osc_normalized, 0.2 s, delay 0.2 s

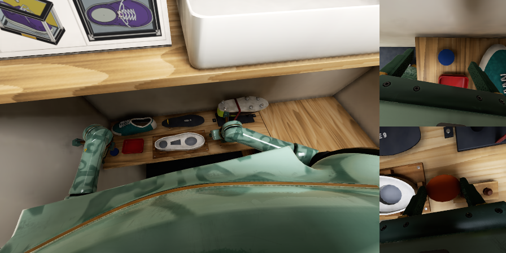R 345 -232 73, 39 0 -92, -1 -100 0, 67. L 380 356 85, 11 37 -92, 96 -29 -1, 110. Base. Camera 88 -15 716, 46 -11 -88, -23 -97 0

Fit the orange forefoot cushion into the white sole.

[0.020, 0.265, -0.002, 0.001, -0.005, -0.031, -0.07, 0.000, 0.000, 0.000, 0.000, 0.000, 0.000, -1.00, 0.000, 0.000, 0.000]
